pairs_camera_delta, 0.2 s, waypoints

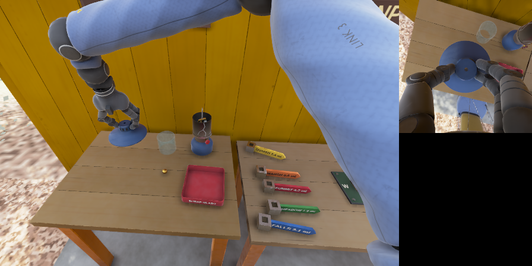R -303 -39 724, -4 52 86, 99 -10 10, 41, tips 0 -33 176, 15 32 178, -15 31 177. Camera 801, 0 -78 -63

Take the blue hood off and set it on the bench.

position x=-30 y=+39 z=+3 rotation rx=-0.1 ry=-0.2 rz=+0.1 grip=-15 thumb thumb_x=+0 thumb_y=+21 thumb_z=-7 index index_x=+0 index_y=-17 index_z=-5 middle middle_x=+0 middle_y=-16 middle_z=-4
